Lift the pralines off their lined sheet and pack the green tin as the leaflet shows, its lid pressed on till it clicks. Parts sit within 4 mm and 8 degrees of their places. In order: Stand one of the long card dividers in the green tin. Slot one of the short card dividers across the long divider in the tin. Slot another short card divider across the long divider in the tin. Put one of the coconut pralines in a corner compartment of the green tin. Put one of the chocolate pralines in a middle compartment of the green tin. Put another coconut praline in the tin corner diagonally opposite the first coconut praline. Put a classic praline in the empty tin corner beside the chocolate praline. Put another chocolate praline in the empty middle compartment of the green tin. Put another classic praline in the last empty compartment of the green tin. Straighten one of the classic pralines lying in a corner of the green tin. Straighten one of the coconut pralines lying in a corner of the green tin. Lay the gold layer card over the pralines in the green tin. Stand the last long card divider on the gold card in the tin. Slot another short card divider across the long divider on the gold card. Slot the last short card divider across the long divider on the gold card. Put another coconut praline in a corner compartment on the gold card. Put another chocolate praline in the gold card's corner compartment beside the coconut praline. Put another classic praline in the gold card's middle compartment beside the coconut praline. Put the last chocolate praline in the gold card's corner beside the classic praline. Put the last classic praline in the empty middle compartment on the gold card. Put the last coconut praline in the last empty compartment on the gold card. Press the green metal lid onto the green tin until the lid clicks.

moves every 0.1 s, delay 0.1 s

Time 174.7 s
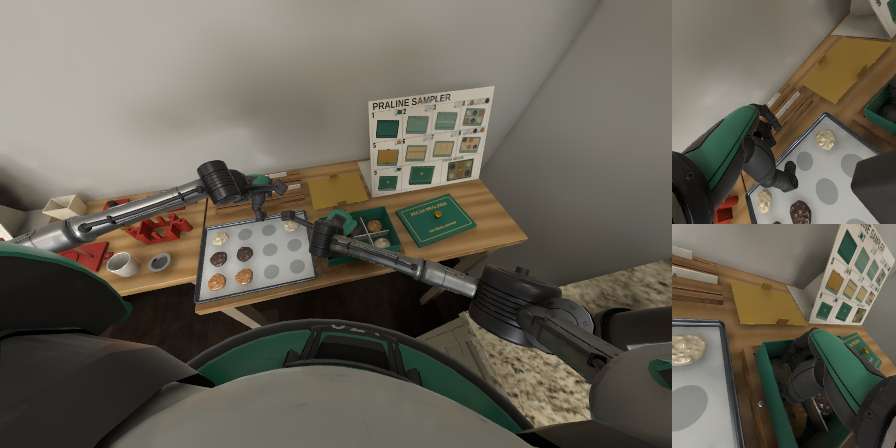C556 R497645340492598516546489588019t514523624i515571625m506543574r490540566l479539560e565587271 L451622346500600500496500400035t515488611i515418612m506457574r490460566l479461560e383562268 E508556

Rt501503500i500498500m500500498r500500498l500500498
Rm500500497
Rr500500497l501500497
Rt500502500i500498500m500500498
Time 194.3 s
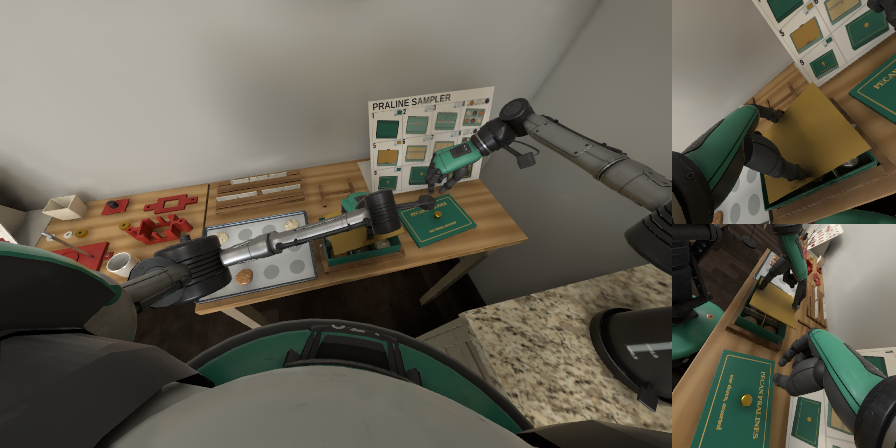C556 R568614355500600500400500495004t515534625i516561626m506544574r490540566l479539559e599551279 L517624334500600503523503403096t522499626i523388622m508389626r490460566l478461560e440589286 E508556

hold
hold
Lt496525491i499488493m500486495
L500500500500500501500t493531487m500481492
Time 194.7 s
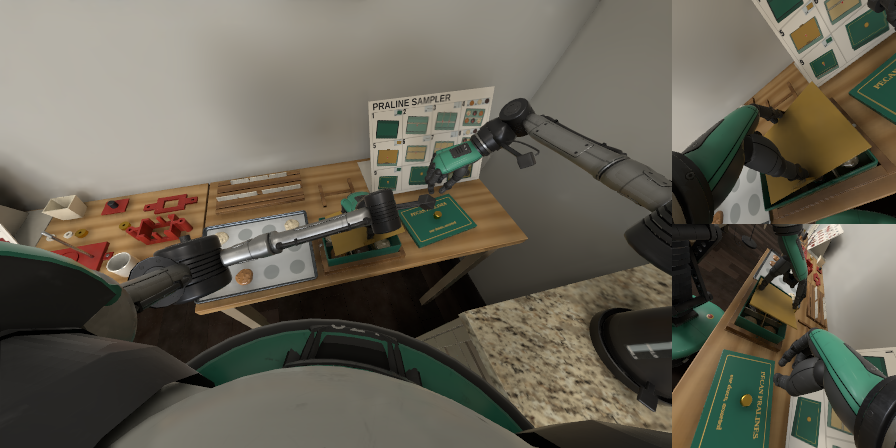C556 R568614355500600500400500495004t515534625i516561626m506544574r490540566l479539559e599551279 L517624335500600503523503403096t523500626i523388622m507389626r490460566l478461560e440589286 E508556

L500502499500500506500t492534484i498489493m501481492
L501504498500501512500t493534484i497492496
L502505497500501515500t495533484i497492496
L502506497500501514500i497492496m501481493
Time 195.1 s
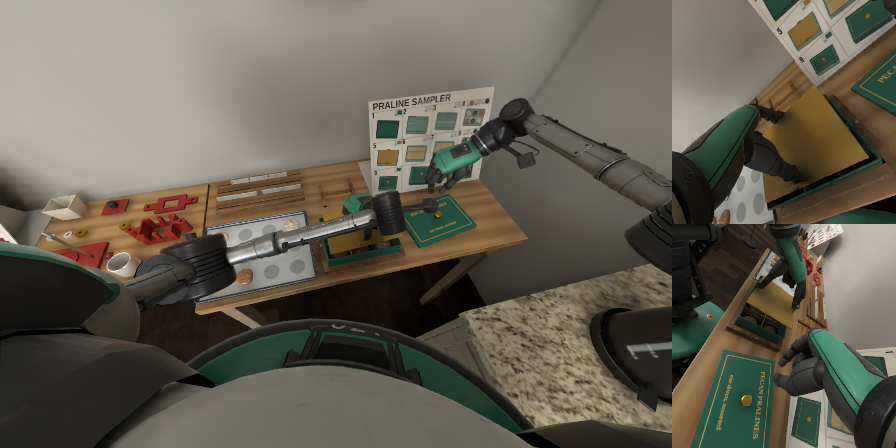C556 R568614355500600500400500495004t515534625i516561626m506544574r490540566l479539559e600551279 L517625334491600503522505403096t513502626i522390623m506390626r490460566l478461560e443588287 E508556

L501508499500500509500
L500511500500500503500
L499510499
L499508499
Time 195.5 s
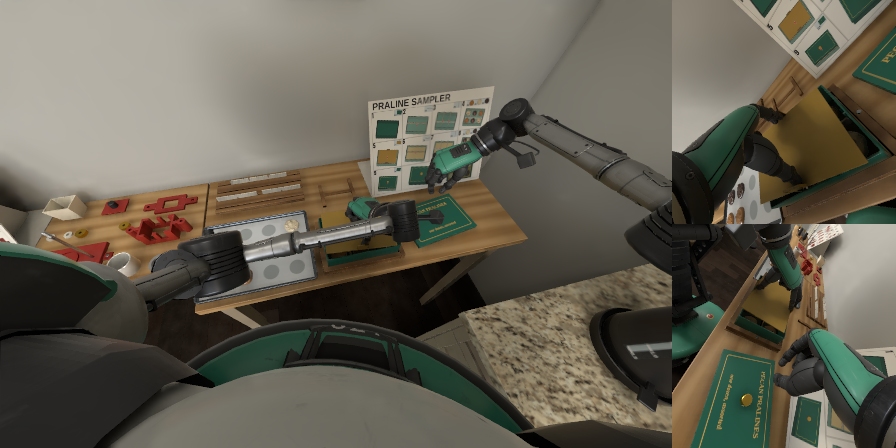C556 R568614355500600500400500495004t515534625i516561626m506544574r490540566l479539559e599551279 L516630334477597503520508402096t510503625i521391623m506391626r490460566l478461560e448587287 E508556

L500505499
L501503498
L501503498
L500505499499500500500
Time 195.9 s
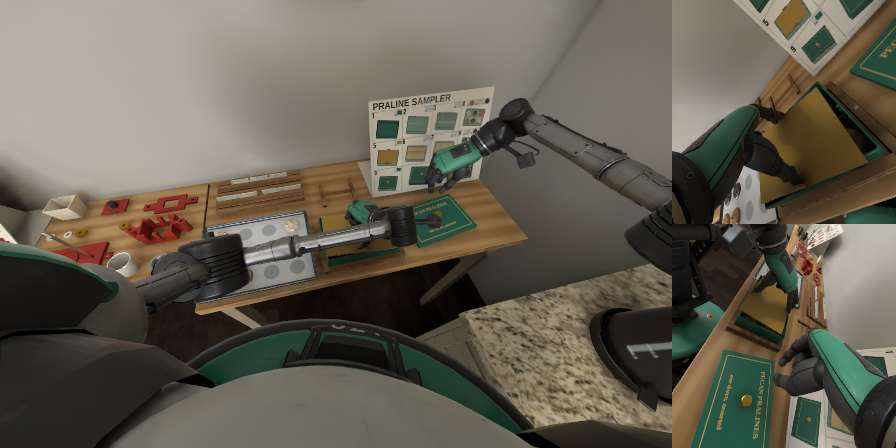C556 R568614355500600500400500495004t515534625i516561626m506544574r490540566l479539559e600551279 L516632333477597503520508402096t510503625i520391623m506391626r490460566l478461560e449588287 E508556

L498506500
L497508500498500500500
L497511500497500500500
L497514501496500502500
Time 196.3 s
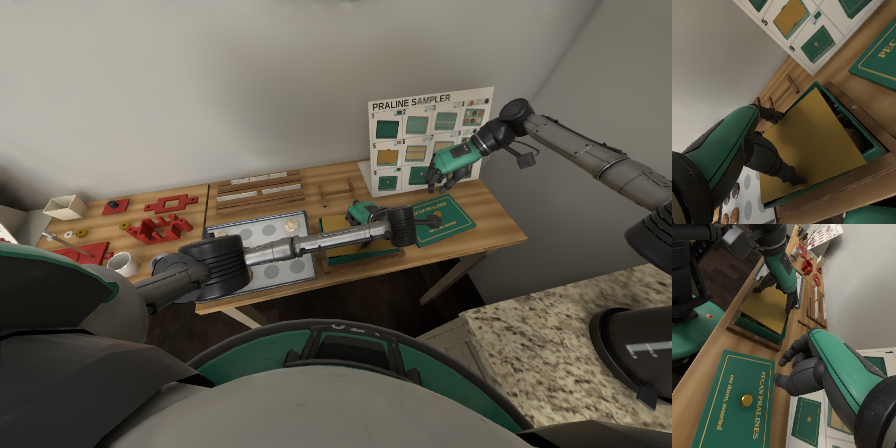C556 R568614355500600500400500495004t515534625i516561626m506544574r490540566l479539559e599551279 L517632334478598502521507402096t509503625i520391623m506391626r490460566l478461560e449588287 E508556

L498518501494500503500
L498521501493500503500t505514496i505487493m502487496
L497524501t509517496i510487494m506481493
L496526501496501501500t512518495i513488494m510481493
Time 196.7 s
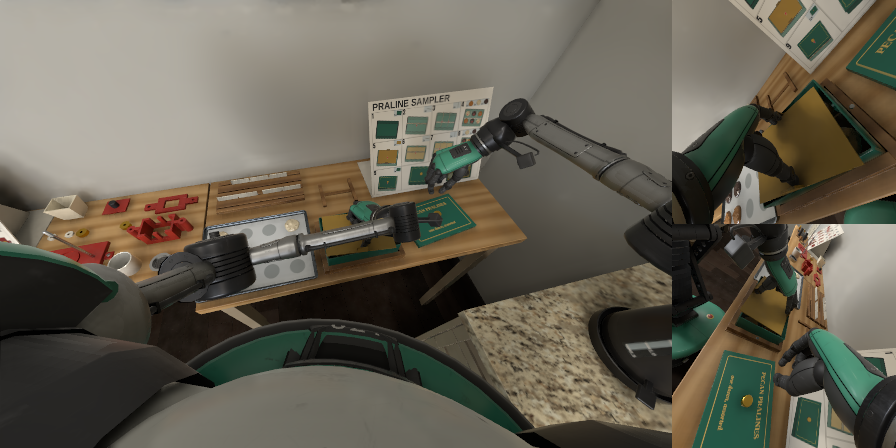C555 R568614355500600501400500495004t515534625i516561626m506544574r490540566l479539559e600551280 L517633335475597499521504402096t506502625i518390622m503391626r490460566l478461560e452588288 E508556

L500501503500500500500t516519495i512491496m513481493
L500502504500500500500t520519494i510491495m513481492
Lt518521493i502489494m511482492
hold
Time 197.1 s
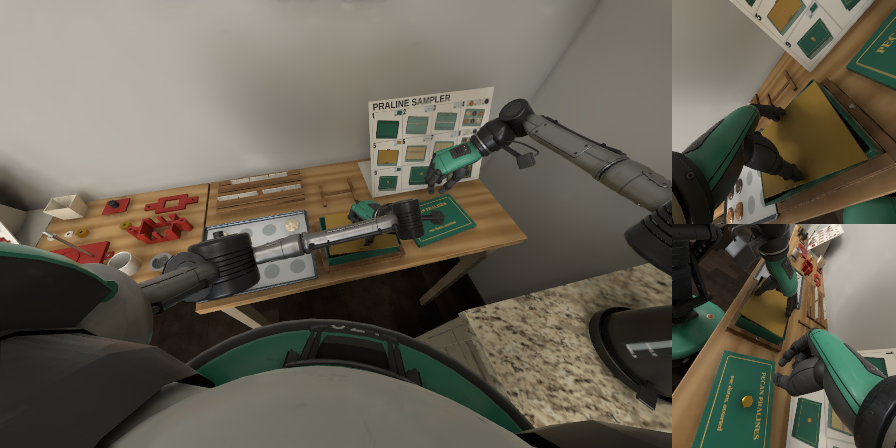C556 R568614355500600500400500495004t515534625i516561626m506544574r490540566l479539559e600551279 L518632334475597497522502403096t513500626i532389622m513389626r490460566l478461560e453587287 E508556

hold
L499504500
hold
L500503501
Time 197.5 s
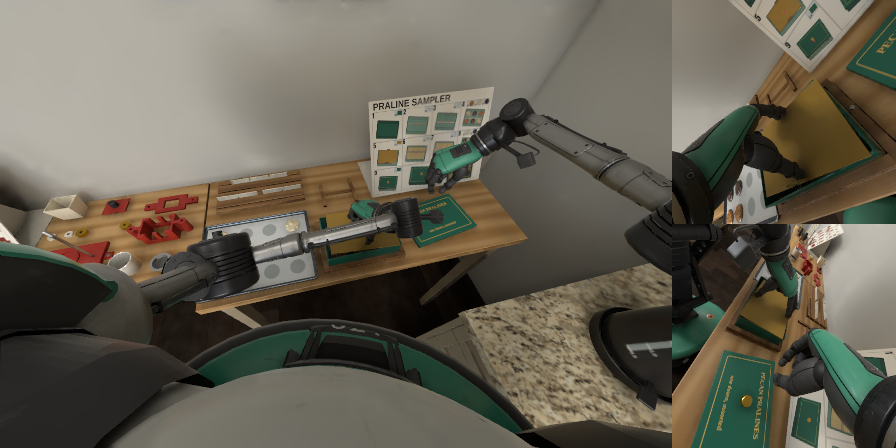C556 R569614355500600500400500495004t515534625i516561626m506544574r490540566l479539559e600551279 L518632335475597497522502402096t519498627i532387621m516386626r490460566l478461560e453587288 E508556

hold
L499502499
L499501499
L499500500
